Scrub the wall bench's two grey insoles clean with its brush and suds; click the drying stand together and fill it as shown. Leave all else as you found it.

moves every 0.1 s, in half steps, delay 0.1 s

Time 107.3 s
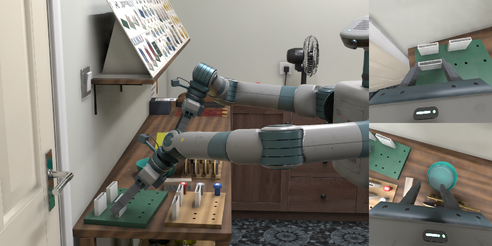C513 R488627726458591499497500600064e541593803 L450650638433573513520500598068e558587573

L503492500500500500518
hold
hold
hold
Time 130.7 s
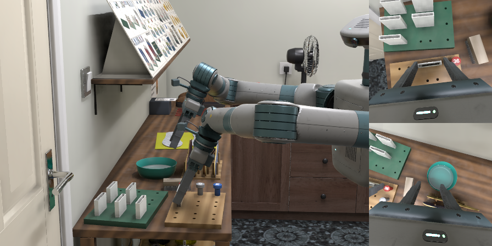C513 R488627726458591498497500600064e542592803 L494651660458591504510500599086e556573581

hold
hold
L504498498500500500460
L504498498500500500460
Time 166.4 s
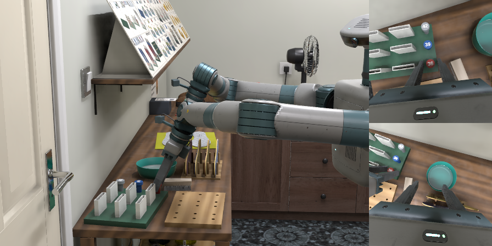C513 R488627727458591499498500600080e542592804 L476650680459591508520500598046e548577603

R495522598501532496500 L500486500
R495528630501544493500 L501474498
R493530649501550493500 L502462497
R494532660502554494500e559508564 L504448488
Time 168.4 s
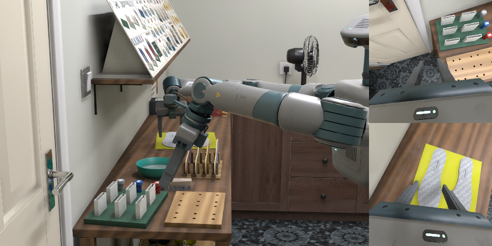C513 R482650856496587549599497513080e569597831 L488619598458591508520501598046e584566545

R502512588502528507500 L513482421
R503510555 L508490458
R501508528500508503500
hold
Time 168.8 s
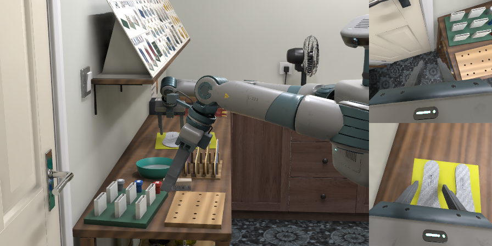C513 R482652871502587550600500497080e566598828 L489616585458591508520501598046e592567539

hold
hold
hold
hold
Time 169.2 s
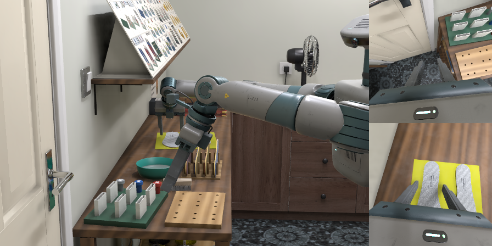C513 R482653871502587550600500496080e566598828 L489616585458591508520501598046e592567539

R501498498
hold
R501498498
R501502498
R500506500
R502512501
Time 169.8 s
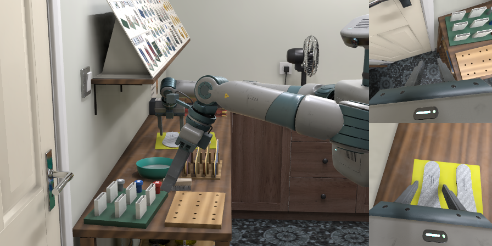C513 R482653871502587550600500496080e566599828 L489616585458591507520501598046e592567539

R502514501
R503516500
R502512497
R502508497
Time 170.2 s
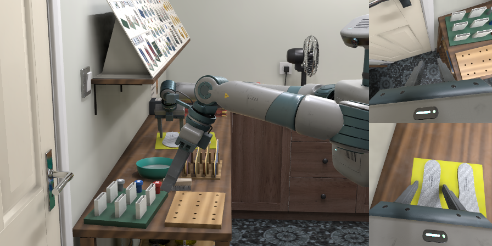C513 R482656872502586550600500496080e566600828 L489616585458591507520501598046e592567539

R502508497
L501500498501500498500
hold
hold
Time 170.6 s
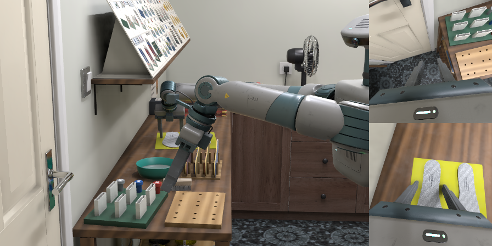C513 R482656872502586551600500496080e565600828 L490616585459591508520501598046e592567539

hold
R501506498497500500460
R501504498497500500460
R503504500499500502460
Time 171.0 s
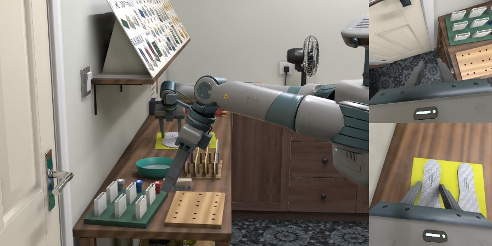C513 R482656871502586551600500496061e565600828 L490616584459591508520500598046e592567540

R503502500500500500490
R503500500500500500490
R503498500500500500490
R501494498
R501486493500496500500 L503498500
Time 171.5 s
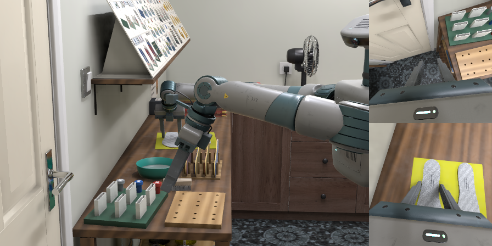C513 R482656871502586551600500496061e566600828 L489616585459591508520500598046e592567540

R498474476500486500500
R498464453503472500500
R496456418505454496500
R495454387508436493500
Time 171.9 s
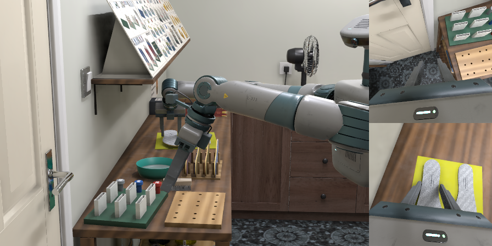C513 R481653867497586551600500506061e568599830 L489616585459591508520500598046e592567540

R492452357509420489500
R493450340510412487500e525486517
R492448331509410485500e509482507
R490444327509412485500e494480498
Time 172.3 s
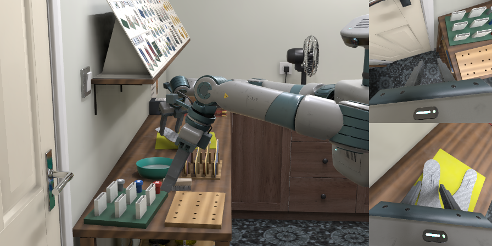C513 R480645843478583551587493550061e575597835 L489616585459591508520500598046e592567540

R487442328508414483500
R486440326505418484500
R483442330504422485500
R482444331503426487500
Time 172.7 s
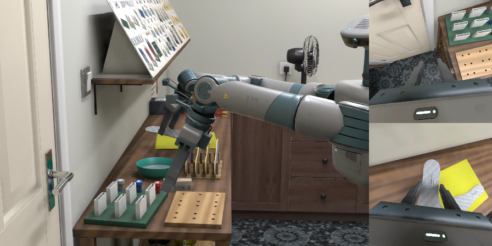C513 R477635815463584540552483584061e574594834 L489616585459591508520500598046e592567540

R482448334503432490500
R482452334502436491500e436486455
R481460333504438495500e435486447
R480466330505438496500e431484442
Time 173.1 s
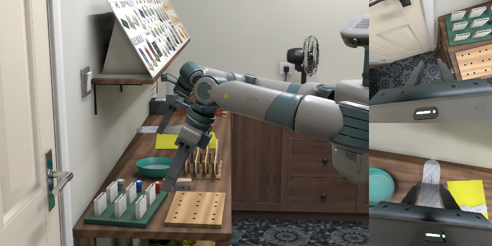C513 R474627787455586525514479597061e565593828 L489616585459591508520500598046e592567540

R480476324507440501500e430488437
R479480322508442503500
R481490320509446507500
R482498321511448509500
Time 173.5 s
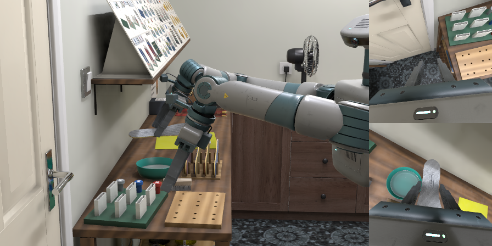C513 R470623757448585512480475595061e554590818 L489616585459591508520500598046e592567540

R482506321514450511500
R483508324514452511500e430508405
R484510332511456511500e437506405
R484510348507462511500e446504410
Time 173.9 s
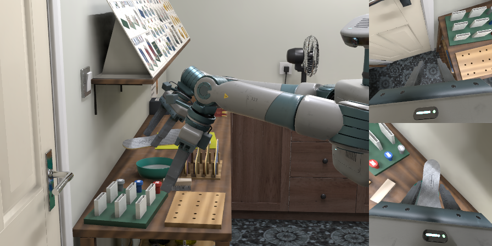C513 R467624727442581502455465583061e541591803 L489616584459591508520500598046e592567539

R488508382504472508500
R491504417501480506500
R497500455
hold
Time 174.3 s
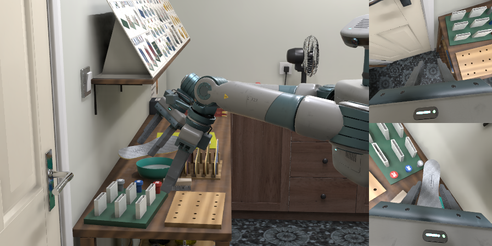C513 R465626707438579495444461573061e534591790 L489616584459591508520500598046e592567539

hold
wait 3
R500498503
R501498506
hold
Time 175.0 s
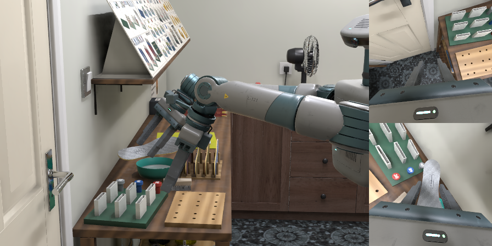C513 R465626706438578494444461573061e533592789 L489616584459591508520500598046e592567539

hold
hold
hold
B501504497
B502514488
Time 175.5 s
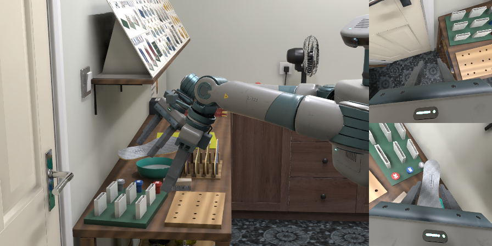C513 R465626706438578494444461573061e533592789 L489616584459591508520500598046e592567539

B504529476
B507543465
B509553457
B510559452
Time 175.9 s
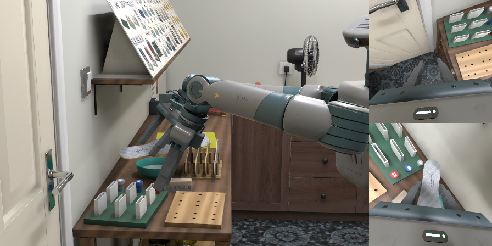C513 R466626709438578497448462576061e540592786 L484616585460591510526501597046e583567533

B511560450
B510557453
B508548460
B506536470
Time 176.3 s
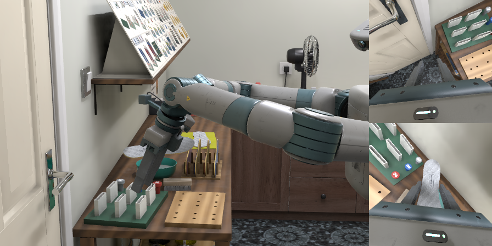C513 R471626709438578506459461583061e554592777 L471616584462591516539500592046e563567521

B504521482
hold
hold
hold
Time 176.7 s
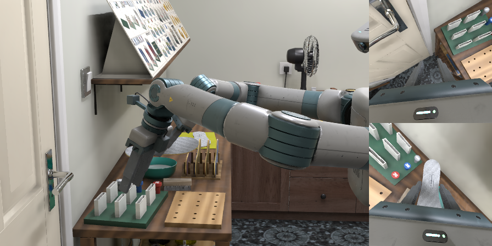C513 R472626710439578510464461585061e560592773 L465616585463591518544500590046e553567516

hold
hold
hold
hold
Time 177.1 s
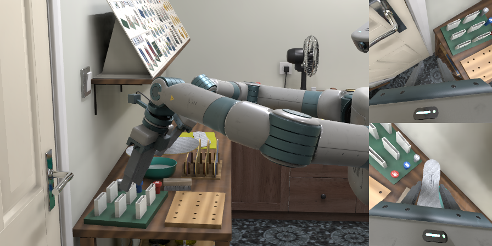C513 R473626710439578510464461585061e560592773 L466616586463591518544500590046e553567516

hold
R499496494506494502500
R494494485513484503500
R485490471526470505500
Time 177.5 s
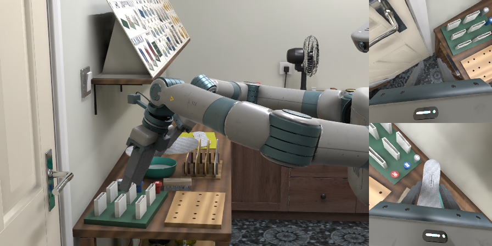C513 R473626710439578510464461584061e560592772 L466616586463591518544500590046e553567516

R478486460538458507500
R473482451551446507500
R470482444559438508500
R468480440565436508500
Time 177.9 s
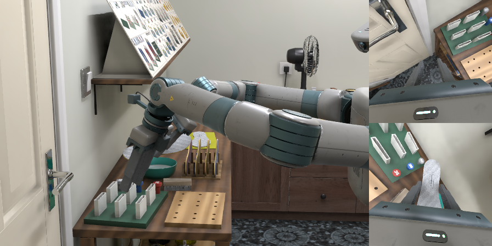C513 R469624704434574511449445565061e557589768 L466616586463591518544500590046e553567516

R468480437567436509500
R467478439569438509500e469458448
R468478440572440508500e472454448
R468478440573442507500
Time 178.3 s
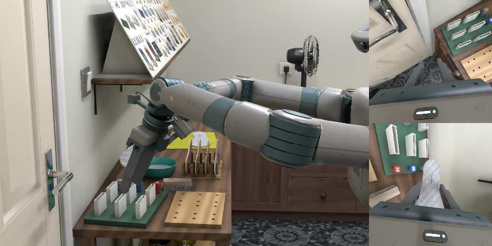C513 R463622694426566512436425517061e552583761 L466616586463591518544500590046e553567516

R470480438573444507500
R470480438576446506500
R471480439578446505500
R474478442579448503500
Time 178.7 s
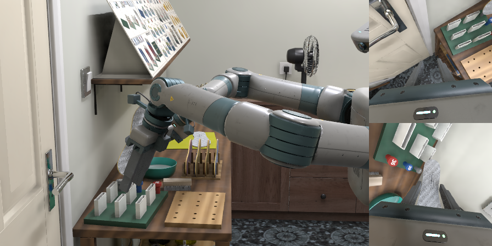C513 R457619683419558514442428462061e547575751 L466616586463591518544500590046e553567516

R476480443580450502500e483446434
R479478446580452502500
R479478448578456500500
R481480460568462500500
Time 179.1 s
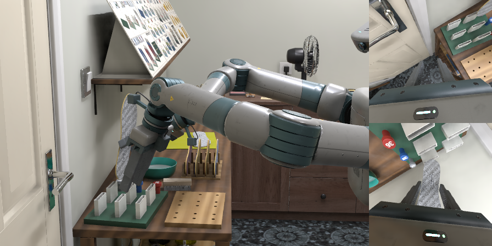C513 R453615673414550514461456419061e544566740 L466616586463591518544500590046e553567516

R481486470554470499500
R482494484537480498500
R484502495521488499500
R488506499
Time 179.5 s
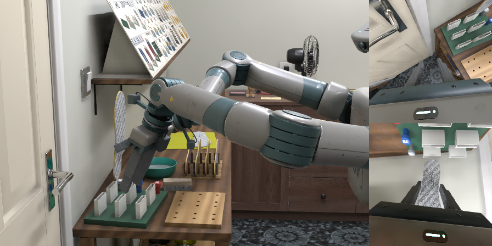C513 R449613667412545514479488403061e543560732 L466616585463591518544500590046e553567516

R493506502
hold
hold
hold
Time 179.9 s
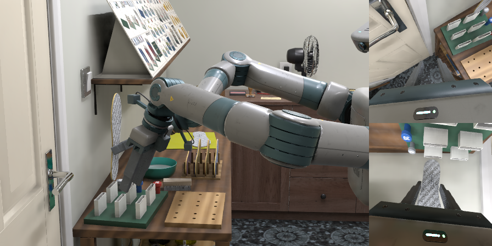C513 R447614667412545513481492402061e543560731 L466616586463591518544500590046e553567516

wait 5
R499500502
R496502502
R493506502
R492508504
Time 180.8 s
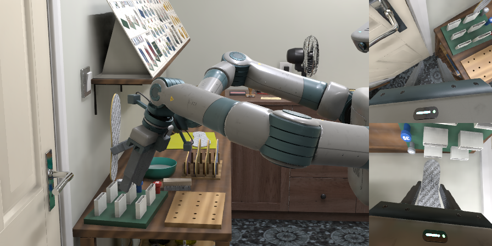C513 R446615667412545513481492402061e543561731 L466616586463591518544500590046e553567516

R495510504
R498512503
R500516503
R502518501
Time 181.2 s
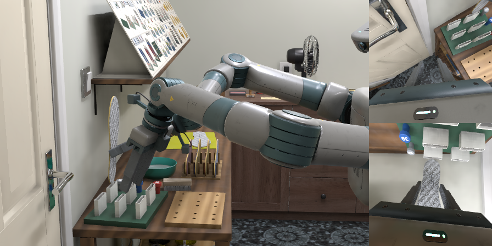C513 R445617667412545513481492402061e542562731 L466616586463591518544500590046e553567516

R502516501
R502510501
R503504502
hold
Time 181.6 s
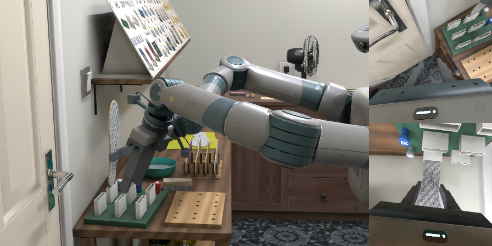C513 R445620667412545513481492402061e542564730 L466616586463591518544500590046e553567516

hold
hold
R502508501
R502518501
R502532501
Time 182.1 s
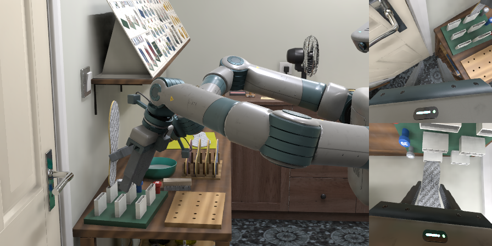C513 R445620667412545513481492402061e542564730 L466616586463591518544500590046e553567516

R503540502
R503538502
R503528502
R503520502
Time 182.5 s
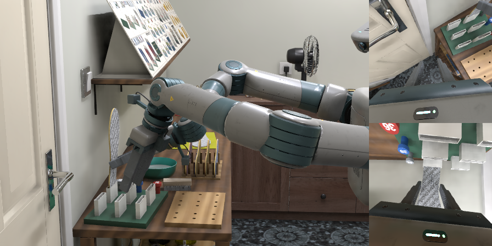C513 R445626667411545513481492402061e541568730 L466616586463591518544500590046e553567516

R503512502
R503508502
hold
hold
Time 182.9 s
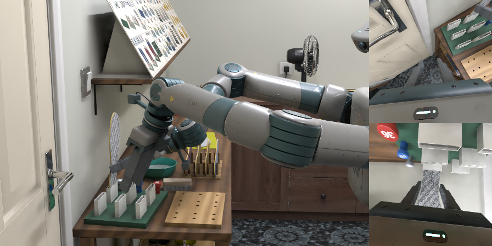C513 R445629667411544513481492402061e540570730 L466616586462591518544500590046e553567516

R502502501500500500519
R502500501e499498494
hold
R503492502
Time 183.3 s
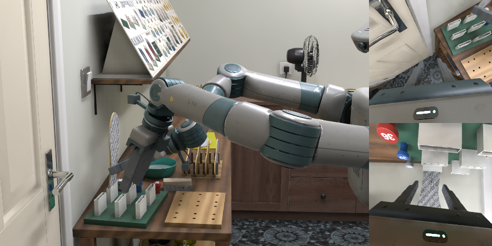C513 R445630667411544513481492402080e540571730 L466616586463591518544500590046e553567516

R512488501
R523486500
R538480500497502500500
R552476502496504499500
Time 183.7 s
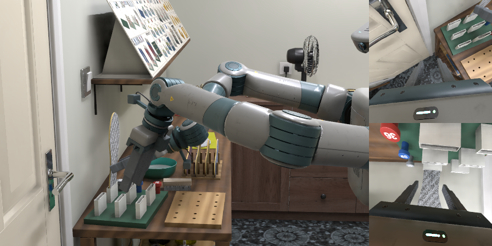C513 R447628667411544513481492402080e540569730 L466616586463591518544500590046e553567516

R557476524484510498500
R557480554471520495500
R550494595451534492500
R544504626437546489500e539526609
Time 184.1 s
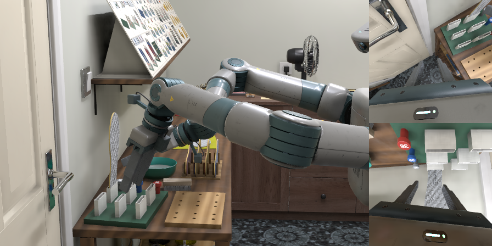C513 R456625671413547515474482405080e543567736 L466616585463591518544500590046e553567516

R540512648429554490500e549536622
R538512659425560492500e560538625
R540516663427564493500e567546623
R540516663428568495500e571542614
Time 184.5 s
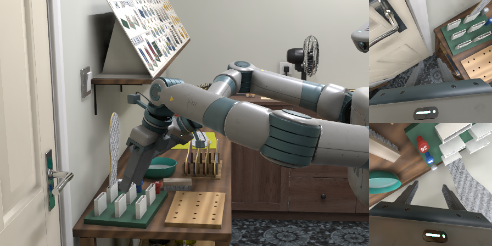C513 R462627696421559519446449433080e551571756 L466616586463591518544500590046e553567516

R540518663432572496500
R540516663436574498500
R542518664438576498500
R542518667442578500500e573532575
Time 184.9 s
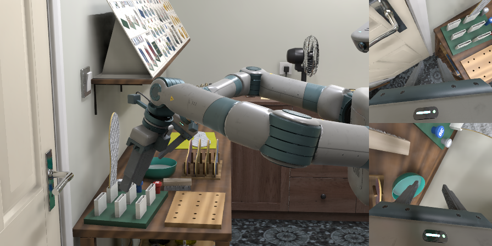C513 R469630723432569524427433485080e563578775 L466616586463591518544500590046e553567516

R542520664444582500500e568524563
R542520664449584501500e562522554
R541520662452586503500e560520547
R544520661456586504500
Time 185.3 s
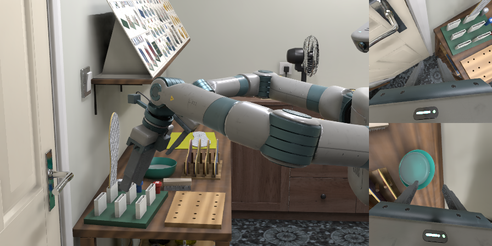C513 R475633751445578529433438541080e576583787 L466616586462591518544500590046e553567516

R544522658462586506500
R545520657467584507500
R546520655470586509500
R548520657471588511500e534514521
